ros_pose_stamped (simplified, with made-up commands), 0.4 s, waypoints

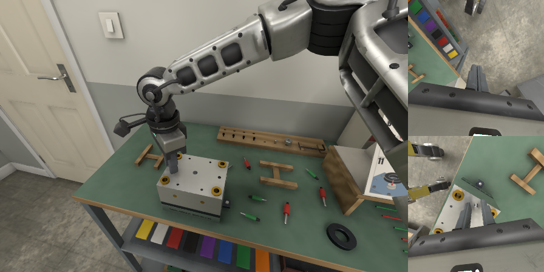R 439 -59 124, 0 0 -100, 98 18 0, 23. L 334 260 224, 0 0 -100, -19 98 0, 0. Base. Head -21 36. Camera 122 -31 444, 75 -28 -59, -35 -94 0
right_pose: {position: {x: 0.4389, y: -0.0589, z: 0.1243}, orientation: {x: 0.639, y: 0.769, z: 0.001, w: 0.002}}
right_gripper: {position: 0.0226}
left_pose: {position: {x: 0.3344, y: 0.2598, z: 0.2236}, orientation: {x: 0.096, y: -0.995, z: 0.000, w: 0.001}}
left_gripper: {position: 0.0000}
base: {forward: 0.0000, left: 0.0000, turn_left: 0.000}
head: {pan: -0.362, tilt: 0.636}

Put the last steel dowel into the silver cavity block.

right_pose: {position: {x: 0.4389, y: -0.0589, z: 0.1363}, orientation: {x: 0.639, y: 0.769, z: -0.001, w: -0.001}}
right_gripper: {position: 0.0217}
left_pose: {position: {x: 0.3346, y: 0.2594, z: 0.2234}, orientation: {x: 0.095, y: -0.996, z: 0.002, w: -0.002}}
left_gripper: {position: 0.0050}
base: {forward: 0.0000, left: -0.0001, turn_left: 0.000}
head: {pan: -0.356, tilt: 0.636}
